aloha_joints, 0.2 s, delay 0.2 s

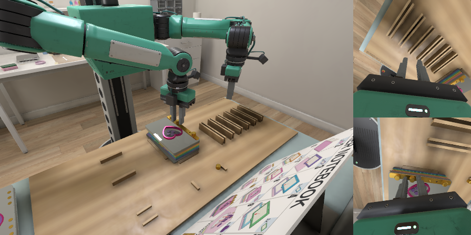R joints 104 17 -111 98 -78 71 -32, 552 -8 75, 0 0 -100, 95 32 0, 22. L joints 88 45 -84 102 89 -94 -92, 592 221 121, 1 0 -100, 51 -86 1, 24. Torso joints 551. Base. Camera 996 -348 449, -67 50 -55, 60 80 0
[1.539, 0.784, -1.472, 1.778, 1.555, -1.641, -1.613, 0.22, 1.819, 0.294, -1.943, 1.712, -1.366, 1.246, -0.557, 0.20, 0.551, 0.000, 0.000, 0.000]

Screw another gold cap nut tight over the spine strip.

[1.540, 0.783, -1.472, 1.778, 1.556, -1.642, -1.612, 0.22, 1.780, 0.309, -1.891, 1.714, -1.404, 1.290, -1.446, 0.20, 0.550, 0.000, 0.000, 0.000]
